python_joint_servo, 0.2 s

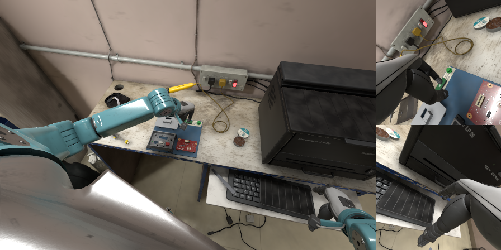R joints 2 29 -19 123 8 -74 31, 412 -232 68, 0 0 -100, 100 0 0, 96, tips 15 -12 123, 21 106 124, 4 106 125. L joints 21 42 -32 105 24 -62 33, 490 270 61, 0 0 -100, -100 8 0, 9, tips 15 -30 124, 15 -64 126, 7 -44 71. Torso joints 330. Base. Head 31 53. Camera 123 38 627, 51 31 -80, 52 -85 0
right.servo_j([0.035, 0.504, -0.327, 2.141, 0.137, -1.299, 0.543])
right.gripper.move(0.096)
right.move_thumb(0.015, -0.012, 0.123)
right.move_index(0.021, 0.106, 0.124)
right.move_middle(0.004, 0.106, 0.125)
left.servo_j([0.366, 0.727, -0.552, 1.828, 0.412, -1.078, 0.578])
left.gripper.move(0.009)
left.move_thumb(0.015, -0.030, 0.124)
left.move_index(0.015, -0.064, 0.126)
left.move_middle(0.007, -0.044, 0.071)
torso.move(0.330)
base.move(0.000, 0.000, 0.000)
head.move(0.548, 0.933)

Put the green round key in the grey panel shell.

right.servo_j([0.034, 0.504, -0.327, 2.141, 0.138, -1.299, 0.542])
left.servo_j([0.502, 0.696, -0.619, 1.657, 0.567, -0.985, 0.358])
left.move_middle(0.006, -0.043, 0.072)
